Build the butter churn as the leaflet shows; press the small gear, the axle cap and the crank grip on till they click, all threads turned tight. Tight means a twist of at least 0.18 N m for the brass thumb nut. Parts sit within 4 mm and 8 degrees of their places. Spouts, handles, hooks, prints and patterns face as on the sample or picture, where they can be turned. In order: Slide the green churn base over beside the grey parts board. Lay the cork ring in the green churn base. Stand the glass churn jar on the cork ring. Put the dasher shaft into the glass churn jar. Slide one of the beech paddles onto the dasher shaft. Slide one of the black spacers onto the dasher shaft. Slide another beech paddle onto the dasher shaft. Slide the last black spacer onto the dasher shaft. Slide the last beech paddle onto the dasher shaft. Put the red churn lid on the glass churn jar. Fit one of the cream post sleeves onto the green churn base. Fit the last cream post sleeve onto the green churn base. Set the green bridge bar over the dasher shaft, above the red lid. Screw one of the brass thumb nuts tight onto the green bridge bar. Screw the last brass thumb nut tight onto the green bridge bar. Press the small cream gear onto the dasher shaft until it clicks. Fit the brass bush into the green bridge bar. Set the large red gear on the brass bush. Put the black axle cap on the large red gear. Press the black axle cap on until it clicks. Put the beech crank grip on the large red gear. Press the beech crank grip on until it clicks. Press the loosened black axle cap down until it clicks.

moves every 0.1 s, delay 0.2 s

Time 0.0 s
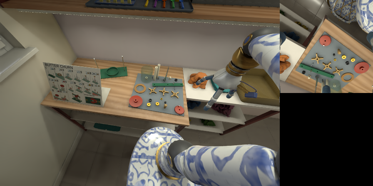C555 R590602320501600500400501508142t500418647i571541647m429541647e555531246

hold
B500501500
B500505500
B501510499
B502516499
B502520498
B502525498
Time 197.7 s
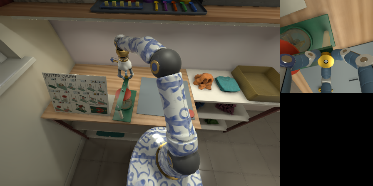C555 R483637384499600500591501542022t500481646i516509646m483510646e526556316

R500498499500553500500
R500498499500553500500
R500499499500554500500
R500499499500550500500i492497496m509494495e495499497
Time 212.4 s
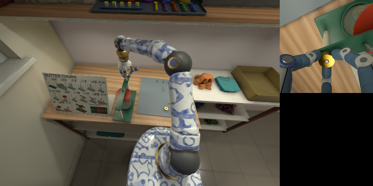C555 R483638383500600500410500456021t500482646i517509646m483510646e541564327

R500499501500547500500
R499499501500553500500i484495493m513489493
R500499501500554500500e493495494
R500498501500554500500
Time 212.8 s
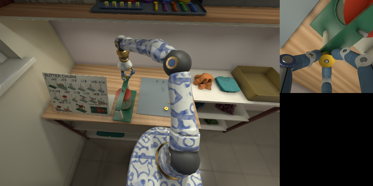C555 R483638383499600500400499507021t500482646i517508646m484510646e539561324

R500499501500554500500
R500499501500554500500
R501499501500551500500
R501499501500532500500
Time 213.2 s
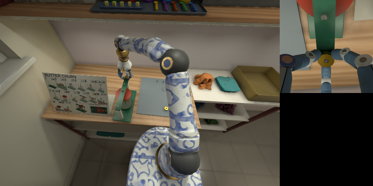C555 R483638383499600500446499584021t500481646i516508646m483509646e535559321

hold
hold
hold
R501499500500508500500
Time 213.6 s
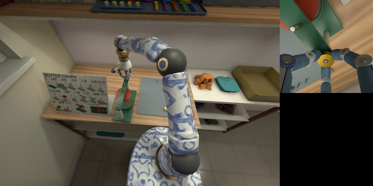C555 R483638383499600500472499596021t500481646i516508646m483509646e533558320

R501499500500518500500i485497493
R501499500500533500500e497498498
R501499500500547500500
R502499500500553500500t500510496i487496494m513492493
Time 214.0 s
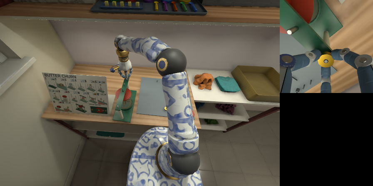C555 R483638383499600500492499600021t500481646i516509646m483509646e532557320

R501498500500554500500t500511496i486495493m514491492
R501498500500554500500
R501499500500554500500
R501499499499554500500t500511495
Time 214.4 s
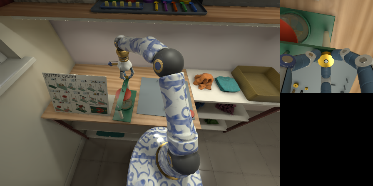C555 R483638383499600501566500575021t500481646i516509646m483509646e528556317

R501498499499550500500
R501499499500530500500
R500499499501510500500
hold
